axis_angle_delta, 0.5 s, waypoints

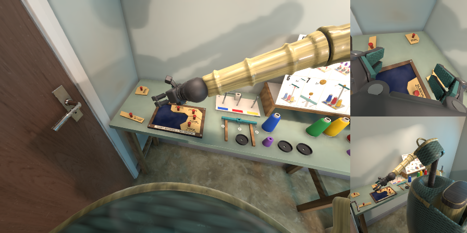R 647 141 921, 51 62 -60, 78 -63 1, 112. Camera 128 11 1360, 66 10 -74, 15 -99 0

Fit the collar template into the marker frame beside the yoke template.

position: -1.6 5.9 0.6; rotation: 0.00 0.00 1.00 32.4
